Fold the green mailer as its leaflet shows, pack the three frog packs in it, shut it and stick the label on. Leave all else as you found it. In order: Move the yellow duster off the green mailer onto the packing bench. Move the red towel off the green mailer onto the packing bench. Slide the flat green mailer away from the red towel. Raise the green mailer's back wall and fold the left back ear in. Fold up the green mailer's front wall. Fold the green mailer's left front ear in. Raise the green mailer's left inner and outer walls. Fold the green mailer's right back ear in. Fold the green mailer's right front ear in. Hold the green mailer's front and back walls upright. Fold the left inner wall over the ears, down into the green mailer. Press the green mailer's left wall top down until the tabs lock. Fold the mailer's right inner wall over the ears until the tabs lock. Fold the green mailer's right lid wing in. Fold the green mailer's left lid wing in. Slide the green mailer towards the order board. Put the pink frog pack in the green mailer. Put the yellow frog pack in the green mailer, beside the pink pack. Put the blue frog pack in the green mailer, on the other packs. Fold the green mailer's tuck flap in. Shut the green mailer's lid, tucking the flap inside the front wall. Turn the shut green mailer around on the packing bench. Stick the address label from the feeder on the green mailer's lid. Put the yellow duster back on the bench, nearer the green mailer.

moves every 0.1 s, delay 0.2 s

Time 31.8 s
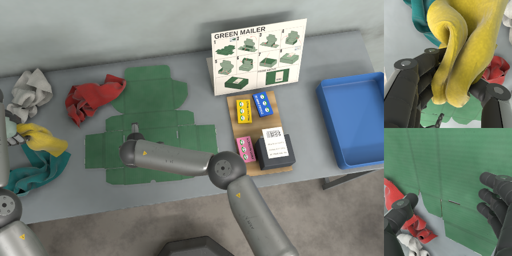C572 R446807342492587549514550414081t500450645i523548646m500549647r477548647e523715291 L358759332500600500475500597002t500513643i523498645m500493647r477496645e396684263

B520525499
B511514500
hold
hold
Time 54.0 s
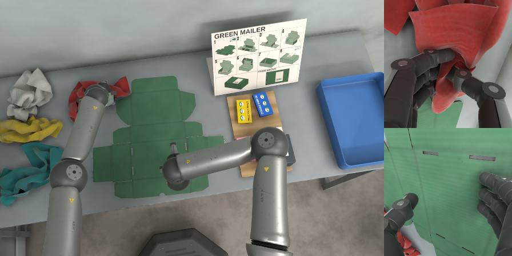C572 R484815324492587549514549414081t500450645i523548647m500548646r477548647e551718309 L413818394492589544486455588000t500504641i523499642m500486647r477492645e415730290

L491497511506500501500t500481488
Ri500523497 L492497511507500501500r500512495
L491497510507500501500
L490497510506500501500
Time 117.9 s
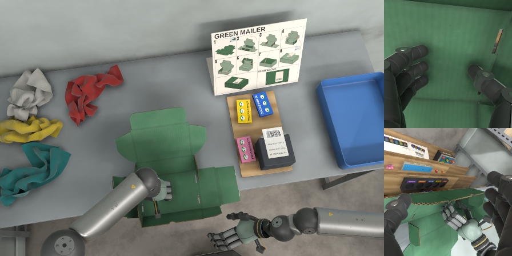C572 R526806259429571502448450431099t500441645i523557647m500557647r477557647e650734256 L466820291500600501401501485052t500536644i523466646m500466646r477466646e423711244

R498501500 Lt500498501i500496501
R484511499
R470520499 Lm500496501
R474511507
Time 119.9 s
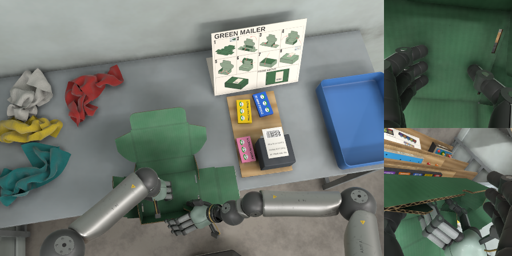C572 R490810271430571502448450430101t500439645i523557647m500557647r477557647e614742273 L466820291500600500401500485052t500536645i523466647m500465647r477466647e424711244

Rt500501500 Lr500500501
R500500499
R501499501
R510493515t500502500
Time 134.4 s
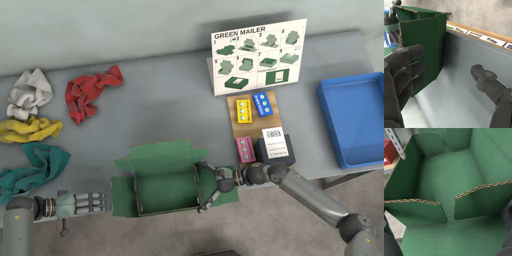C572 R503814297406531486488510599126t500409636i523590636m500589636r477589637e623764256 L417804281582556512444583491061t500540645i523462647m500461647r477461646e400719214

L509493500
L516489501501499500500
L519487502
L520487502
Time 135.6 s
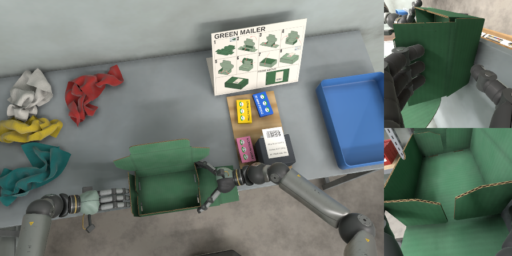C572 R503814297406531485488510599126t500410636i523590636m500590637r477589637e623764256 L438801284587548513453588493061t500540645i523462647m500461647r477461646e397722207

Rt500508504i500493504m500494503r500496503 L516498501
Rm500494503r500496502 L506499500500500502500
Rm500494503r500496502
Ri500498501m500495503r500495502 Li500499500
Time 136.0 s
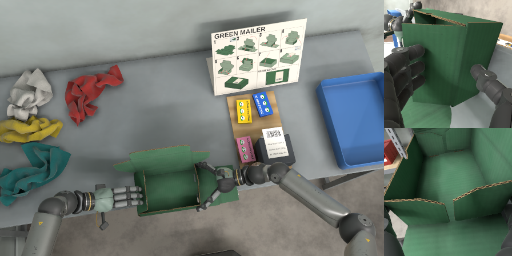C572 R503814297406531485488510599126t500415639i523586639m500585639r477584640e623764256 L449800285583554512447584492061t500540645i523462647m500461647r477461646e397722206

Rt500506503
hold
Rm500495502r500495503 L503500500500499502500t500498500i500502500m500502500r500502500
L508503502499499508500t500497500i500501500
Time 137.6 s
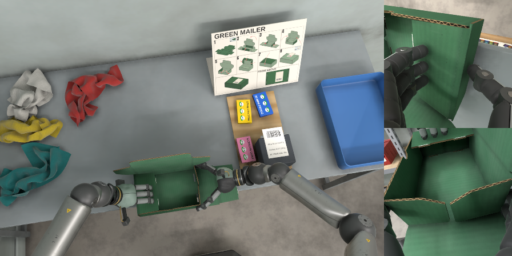C572 R503814297406531486488510599126t500416639i523580642m500581642r477581641e623764256 L454808287540591507410540485049t500534645i523467646m500467646r477467646e401716216

L501508499497500514500t500497500i500503500m500503500r500503500e516495524
L500508499497500514500
L499508498499500513500t500497500i500503500m500502500r500503500
L498506498503500508500t500497500m500502500
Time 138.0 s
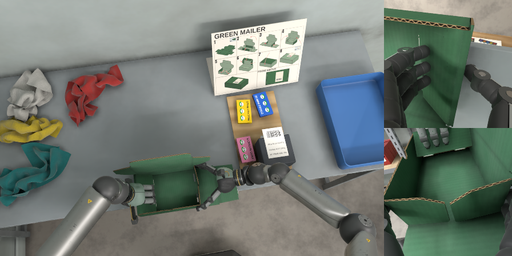C572 R503814297406531486489510599126t500416639i523580643m500581642r477581642e623764256 L454811287517598503403517485042t500530644i523469646m500470646r477470646e406714225

Rt500507504i500496501 L497504497506500504500t500497500m500502500
L495504496507500503500t500497500i500502500m500502500r500502500
L495503497507499503500t500497500m500502500r500502500
L496503497507499502500i500503500m500503500r500503500
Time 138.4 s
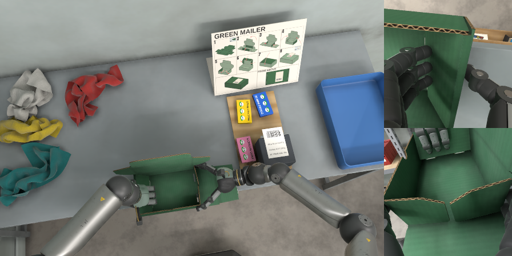C572 R503814297406531486489510599126t500416639i523580643m500581642r477581642e623764256 L453814287504600506401505485037t500526644i523471646m500472646r477472646e408714228

L497502497507500502500t500498500
Ri500496502r500492503 L498502498507500502500t500498500i500503500m500503500
L499502498507500502500t500498500i500503500m500503500r500502500
L500502498507500501500t500497500i500504500m500503500r500503500
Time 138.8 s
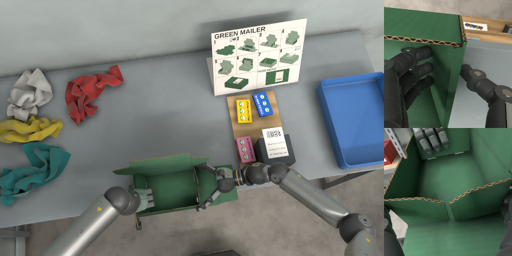C572 R503814297406531486488510599126t500415639i523579643m500581642r477581642e623764256 L451815286501599515401504484033t500524644i523472646m500473646r477474646e405715223

L500501498507501499500t500496499i500504500m500504500r500503500
L499500498507503494500t500495499i500505500m500504500r500504500
L498499498506504489500t500495499i500505500m500504500r500504500
L497498498505504486500t500495498i500506499m500505499r500504499
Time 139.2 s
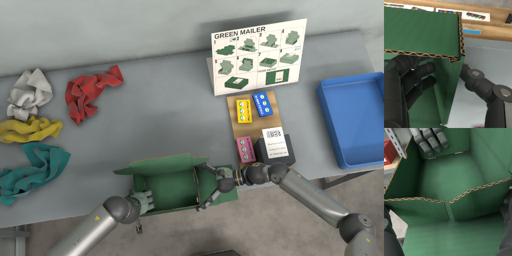C572 R503814297406531486488510599126t500415639i523579643m500581642r477580642e623764256 L451816286500596527401504485027t500521644i523475646m500476646r477477646e402716219

L497497499506505485500t500494498i500507499m500506499r500504499
L498497500506505486500t500494498r500505499
L498496500505504488500t500494499i500506499m500505499
L499497500503503492500t500493499i500506499m500505499r500504500
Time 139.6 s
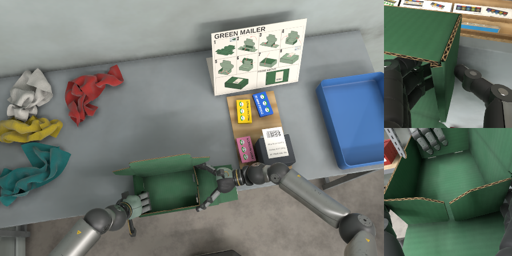C572 R503814297406531486488510599126t500415639i523579643m500581642r477580642e623764256 L451815285520592534403524493019t500516642i523478646m500480646r477481645e396718205

Lt500493498i500506499m500505499r500505499
Lt500492498i500506499m500506499r500506499
L502498500501500500500t500491497m500506498r500507498
Lt500490497i500505499m500506499
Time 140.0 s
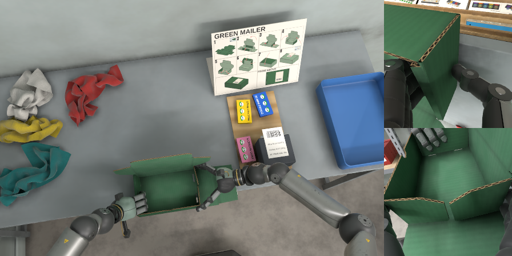C572 R503814297406531486488510599126t500415639i523579643m500581642r477580642e623764256 L450815285532587537406535498011t500513642i523483646m500483646r477484646e394718199

Lt500489496i500504499m500505499r500506498
Lt500489495i500506498m500505499r500507498
Lt500488495i500506498m500506498r500508498
L503499500t500487494i500507498
L503502500t500486494m500506498r500508497
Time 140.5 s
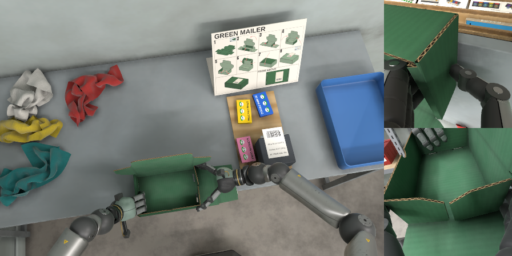C572 R503814297406531486488510599126t500415639i523579643m500581642r477580642e623764256 L450815285532587537406535498006t500510642i523487645m500487645r477487645e394718199

L503504499
Lt500489495i500505498m500505499r500507498
Lt500490496m500504499r500506498
Lt500491496i500504498r500505498
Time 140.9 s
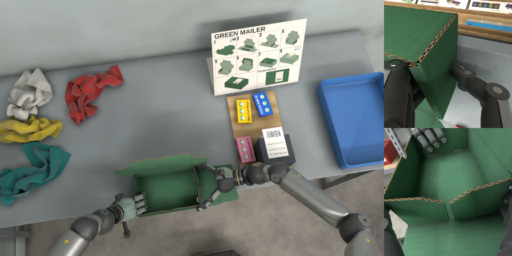C572 R503814297406531486488510599126t500415639i523579643m500581642r477580642e623764256 L450816285532587537406535498005t500510642i523488645m500487645r477488645e394719199

Lt500491497m500503499
L502499500
Lt500492497i500504499r500504499
Rt500505502i500497501m500498501r500496502
Rt500501500i500499500m500499500r500499500 Lm500503499
Rt500499500i500501500m500501500r500501500
Rt500499500i500501500m500501500
Rt500499499i500501499m500501499r500501499 Lm500502499
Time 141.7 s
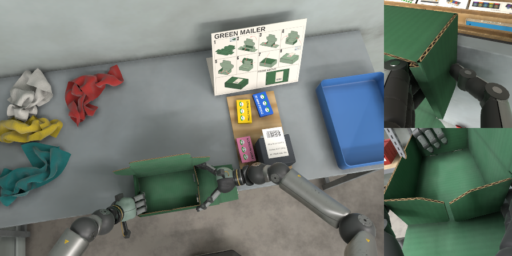C572 R503814297406531486488510599126t500415639i523579643m500581642r477581642e623764256 L450816285532587538406535498006t500511643i523487646m500487646r477487646e394719199

Ri500501499m500501499
Rt500496497i500504497m500504497r500503497 Li500505498m500504499r500506498
Rt500492494i500510493m500509494r500509493
Rt500492494i500513492m500510494r500512493
Rr500509496
Ri500505497r500504498
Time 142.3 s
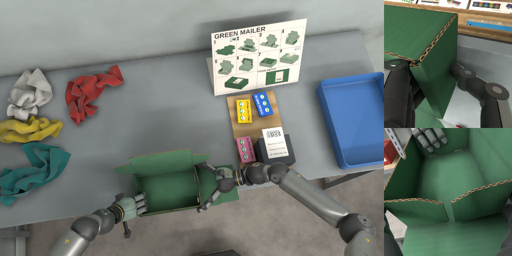C572 R503814297406531486488510599126t500411636i523583640m500585639r477584639e623764256 L450816285532587537406535498006t500510643i523487646m500487646r477487646e394719199

Rm500502499
R506498500
R520496503e512491502
R533495505500499500500e519487501
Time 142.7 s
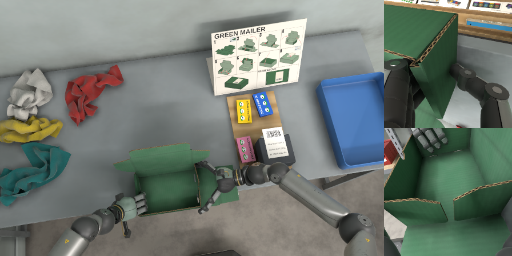C572 R503814297406531486488510599126t500405632i523594634m500593634r477594634e623764256 L450816285532587537406535498006t500510643i523487646m500487646r477487646e394719199

R538494507
R533494506500499500500
R519496503
hold
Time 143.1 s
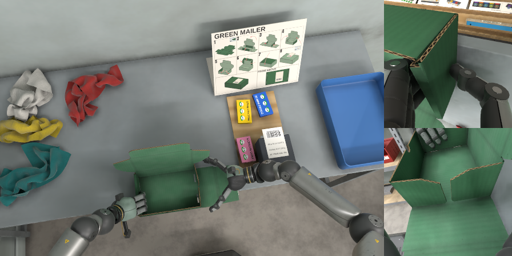C572 R514813299406531485487510599126t500405631i523594634m500594634r477594634e630760256 L450816285532587537406535498006t500510643i523487646m500487646r477487646e394719199

hold
hold
hold
hold
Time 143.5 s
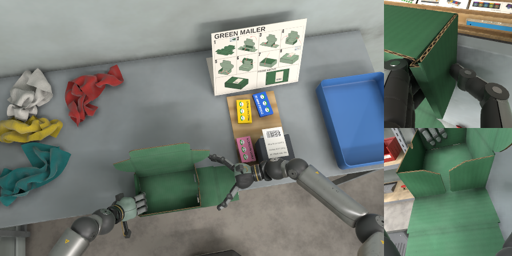C572 R519812300406531484487510599126t500405631i523594634m500594634r477594634e633758255 L450816285532587537406535498006t500510643i523487646m500487646r477487646e394719199

R502498498
hold
hold
hold
hold
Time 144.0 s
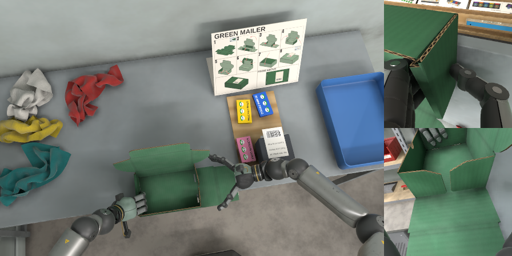C572 R519811300406531484487510599126t500405631i523594634m500594634r477594634e633758255 L450816285532587537406535498006t500510643i523487646m500487646r477487646e394719199

Rt500503503i500496503m500496503r500496503
Rt500510508i500490508m500489508r500490508
Rt500516512i500484511m500483511r500484511
Rt500517511i500484510m500484510r500484510
Rm500489506
Ri500494503r500494503
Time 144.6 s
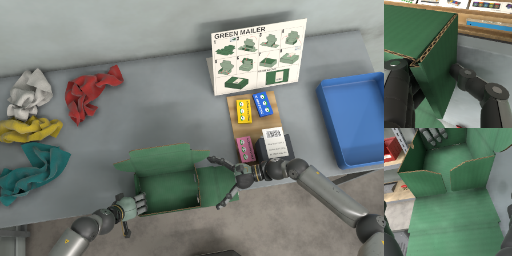C572 R519811300406531484487510599126t500412638i523586640m500585641r477586640e633758255 L450816285532587537406535498006t500510643i523487646m500487646r477487646e394719199

hold
hold
R499493497507496498500t500503500i500497500m500497500r500497500
R498487494514493495500t500506500i500493500m500494500r500494500 Lt500492497i500506498m500503500
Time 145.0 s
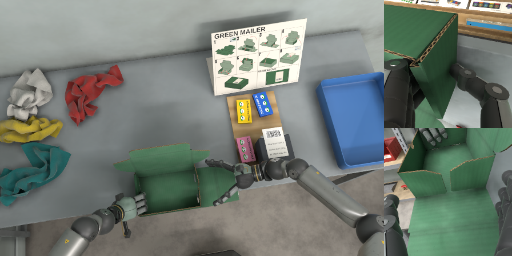C572 R519811300406531484487510599126t500423644i523575646m500575646r477575646e633758255 L450816285532587537406535498006t500510643i523487646m500487646r477487646e394719199

R497484493516492493500t500509500i500491500m500491500r500491500
R497485492516492493500t500510500i500490500m500490500r500490500
R497484493516492494500t500510500i500490500m500490500r500490500
R497484492516492494500t500508500i500490500m500490500r500490500
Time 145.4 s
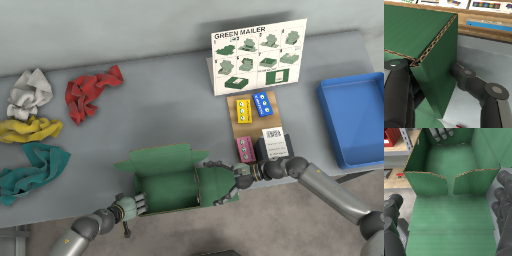C572 R518808298409538483481498598124t500428645i523569647m500569647r477569647e634754258 L450816285532587537406535498006t500510643i523487646m500487647r477487646e394719199

R496485492516492493500t500507500i500490500m500490500r500489500
R496485493516492493500t500506500i500489500m500489500r500489500
R497485493516492493500t500507500i500489500m500489500r500489500
R496485493515492494500t500507499i500489500m500489500r500489500
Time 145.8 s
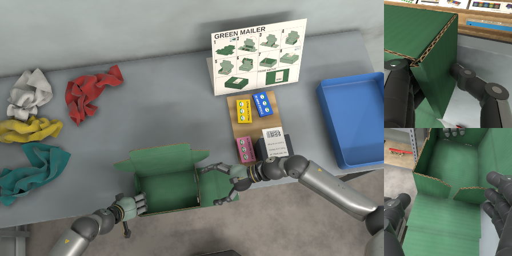C572 R517802295416552483466475591097t500440646i523555647m500555647r477555647e636747261 L450816285532587537406535498006t500510643i523487646m500487647r477487646e394719199

R492488495514491494500t500508499i500495500m500495500r500495500
R487493499513490494500t500509500i500495500m500495500r500495500
R484495500512489494500t500510500i500496500m500496500r500496500e478485518
R484494500511488494500t500499500i500499500m500499500r500499500
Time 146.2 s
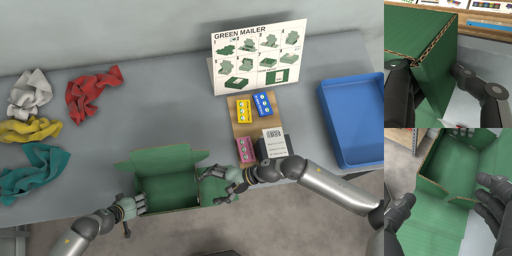C572 R514796293424563486452459578078t500448645i523543647m500543647r477543647e634741265 L450816285532587537406535498006t500510643i523487646m500487647r477487646e394719199

R484494500511488494500t500507500i500495500m500495500r500495500
R484495500512489494500t500499500i500499500m500499500r500499500
R484495500512489495500t500503500m500499500 Lt500491496i500507497m500504498r500507498
R484494500512489495500t500502500i500499500m500499500r500499500
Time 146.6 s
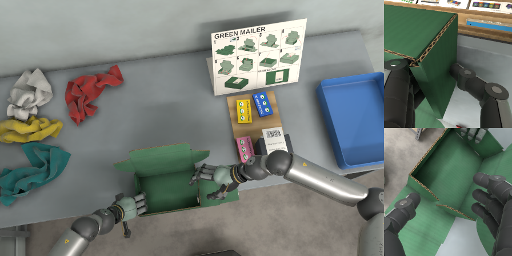C572 R508795293432572486436452560069t500453645i523540647m500540647r477540647e625735272 L450816285532587537406535498006t500510643i523487646m500487647r477487646e394719199

R485494500512489494500t500513498i500494499m500494499r500494499
R484494500512489494500t500501500i500501500m500501500r500501500
R484495499512489494500t500501500i500502500m500502500r500502500
R482496500512489494500
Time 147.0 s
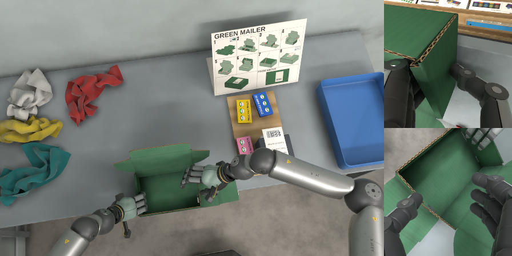C572 R501793294439578488425448542064t500456645i523538647m500538647r477538647e614729277 L450816285532587537406535498005t500510643i523488646m500487647r477487646e394719199

R472500502510488494500
R459504504509487494500
R453507504509487493500
R453507504509487493500e430483494
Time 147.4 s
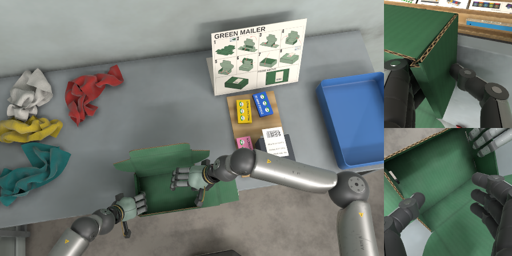C572 R491792295449586493415451516061t500460645i523539646m500539647r477538647e599723281 L450816285532587538406535498005t500510643i523488646m500487646r477487646e394719199

R453507504510486494500e429482488
R457506504509488495500 Le501498504
R474503501506493497500
R492500500
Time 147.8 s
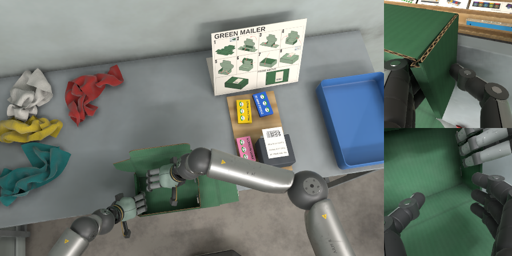C572 R471796297460591495409459492062t500460645i523539646m500539647r477539647e570716278 L450816285532587538406535498005t500510643i523488646m500487646r477487646e394719199

R503499500501500500500
hold
R500501499
R492510498500501500500
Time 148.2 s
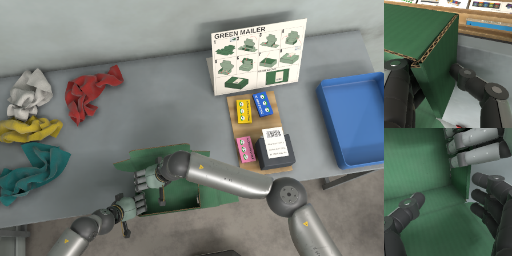C572 R464797298463593497409463483062t500460645i523539646m500539647r477539647e559714275 L450816285532587538406535498005t500510643i523488645m500487646r477487646e394718200

R487519496500502500500
R490519496500502500500
R497514499
hold
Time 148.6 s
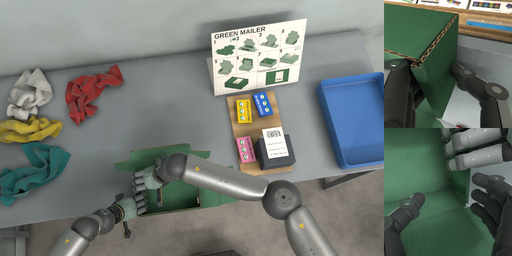C572 R460801298463593497408463485062t500460645i523539646m500539647r477539647e555717273 L450816285532587538406535498005t500510643i523488645m500487646r477487646e394718200

R502502499
R501503499
R501506498
R503507499
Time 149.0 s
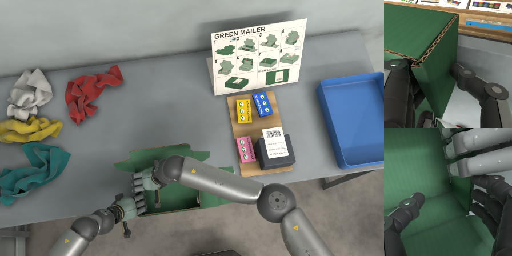C572 R459805298463593498408463486062t500460645i523539646m500539647r477539647e553720271 L450816285532587538406535498005t500510643i523488645m500487646r477487647e394718200

R504508500
R505510500
R506512499
Ri500497501
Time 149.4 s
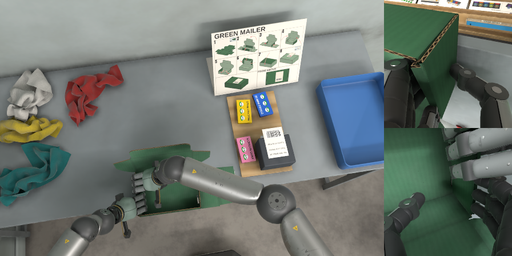C572 R459808298462592498409462485063t500460645i523541646m500540646r477540646e554721271 L450816285532587538406535498005t500510643i523488645m500487646r477487647e394718200

Ri500495501m500496500
R504510499i500494501m500495501r500496500
Ri500493501m500494501r500495500
Ri500492501m500493501r500494501
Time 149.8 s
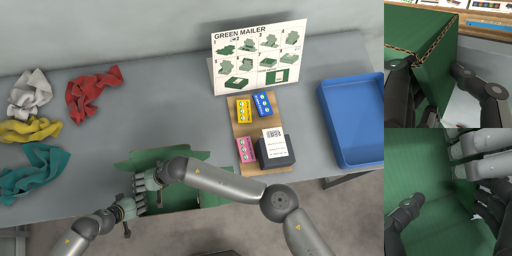C572 R460808298460592497409460485066t500460645i523543646m500543646r477542646e555722272 L450816285532587538406535498005t500510643i523488645m500487646r477487647e394718200

Ri500491501m500492501
Ri500491501r500493500
Ri500490501m500492500r500493500 Lt500494498i500505499m500502500r500506498
Rm500492500r500493500 Lt500498499i500502499m500501499r500502499
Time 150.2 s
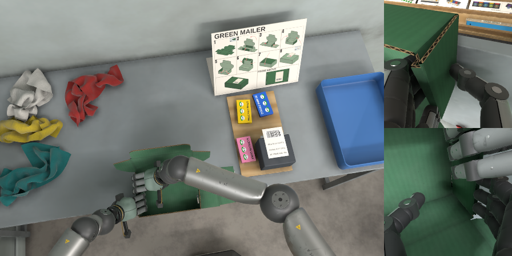C572 R460808298459591497410459485065t500460645i523542646m500542647r477542647e556722272 L450816285532587538406535498005t500510643i523488645m500487646r477487647e394718200

Ri500490501m500492500r500493500 Lt500501500i500500499m500500499r500499500
Rm500492500 Li500499500m500499500
Rm500492500r500493500 Lt500501500i500499500m500499500r500499500
Ri500490500m500491500 Lt500501500i500499500m500499500
